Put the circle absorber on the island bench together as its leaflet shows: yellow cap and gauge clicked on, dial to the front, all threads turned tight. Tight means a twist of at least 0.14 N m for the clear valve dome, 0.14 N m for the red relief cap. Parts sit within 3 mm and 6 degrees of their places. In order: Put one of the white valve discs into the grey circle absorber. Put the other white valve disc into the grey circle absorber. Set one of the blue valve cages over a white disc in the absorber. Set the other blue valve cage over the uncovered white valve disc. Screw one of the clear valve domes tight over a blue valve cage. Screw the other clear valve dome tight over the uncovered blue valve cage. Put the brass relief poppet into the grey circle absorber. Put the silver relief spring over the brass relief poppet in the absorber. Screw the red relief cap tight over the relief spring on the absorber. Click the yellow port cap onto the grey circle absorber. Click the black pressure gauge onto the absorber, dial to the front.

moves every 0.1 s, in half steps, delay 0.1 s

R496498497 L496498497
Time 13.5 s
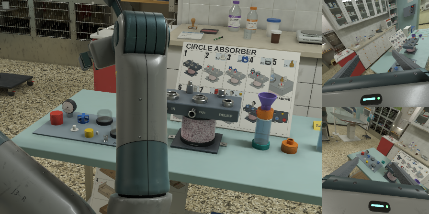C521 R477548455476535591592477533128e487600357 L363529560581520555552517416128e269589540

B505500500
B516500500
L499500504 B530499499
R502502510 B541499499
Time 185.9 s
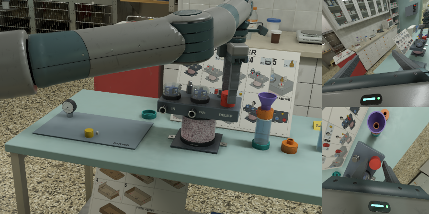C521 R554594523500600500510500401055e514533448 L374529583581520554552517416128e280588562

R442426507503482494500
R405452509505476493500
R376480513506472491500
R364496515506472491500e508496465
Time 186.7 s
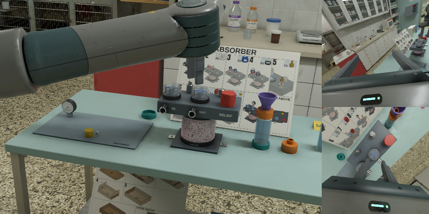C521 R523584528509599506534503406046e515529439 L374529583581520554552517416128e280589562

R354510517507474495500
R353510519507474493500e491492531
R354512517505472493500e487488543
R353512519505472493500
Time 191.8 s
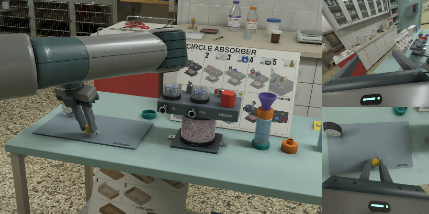C521 R446628539517593532588500452027e503544473 L374529583581520554552517416128e280588562

R522360499500510500500e503418480
R541358498500512500500e510418465
R561366497500512500500e516426450
R583378499500512500500
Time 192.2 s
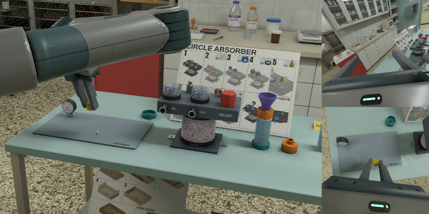C521 R449609539519593531586500448027e504534469 L373529583581520554552517416128e280588562

R603394500500512500500
R621416501500512500500
R633436503500512500500
R643454502500512498500e528498427
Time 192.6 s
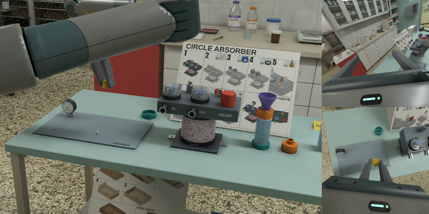C521 R466590540521593529582500442027e510526455 L373529583581520554552517416128e280589562

R648468501500510498500e522504437
R650476501500510498500e519506442
R652480502500510498500e516508452
R652482502500510498500
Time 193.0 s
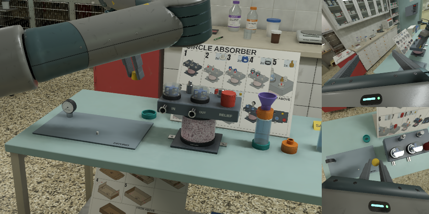C521 R490585541522594528578500438027e513526445 L374529583581520554552517416128e280589562

R649482503500510498500
R649482503500510498500
R649482503502510498500
R650482501502510498500
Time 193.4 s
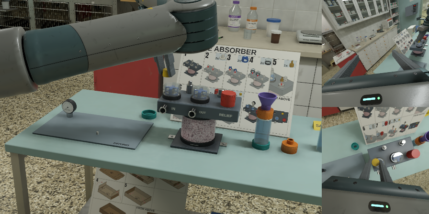C521 R514583542524594526575500433027e515528440 L374529583581520554552517416128e280588562

R650482501502510498500
R647488503500510498500e496500515
R641498504500510498500
R615524504500510498500
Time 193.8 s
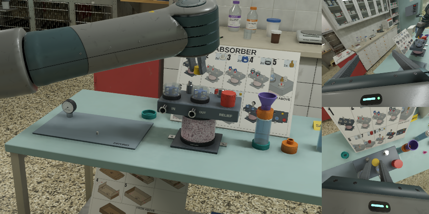C521 R538581542524594525571500430027e515529441 L374529583581520554552517416128e280588562

R583548501500510498500
R547556499
R520548499
R504532499
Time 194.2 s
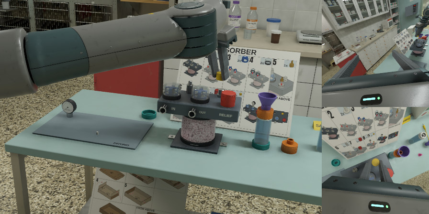C521 R552587543526594524568500426027e515532443 L374529583581520554552517416128e280588562

R498518500
hold
hold
hold
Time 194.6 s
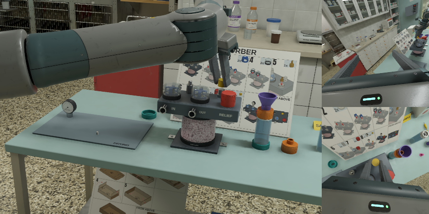C521 R552591543526593524567500426027e515533443 L374529583581520554552517416128e280588562

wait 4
R496496497
hold
R496496497
hold
hold
R496504499
R498512500
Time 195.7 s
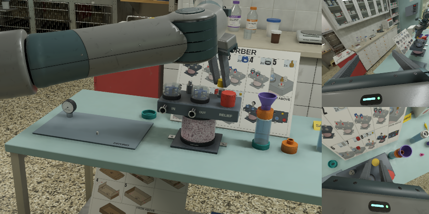C521 R552591543526593524567500426027e515533443 L374529583581520554552517416128e280588562

R498520500
R498524498
R498526498
R496524497
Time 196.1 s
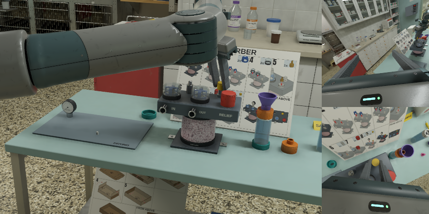C521 R552594543527593524567500426027e515535443 L374529583581520554552517416128e280588562

R498518500
hold
hold
R496500497
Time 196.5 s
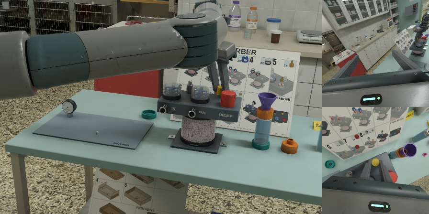C521 R552597543527593524567500426027e515536443 L374529582581520554552517416128e280588562

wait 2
R498504500
R498510500
R500518500
R502526502500500500500
R502530502
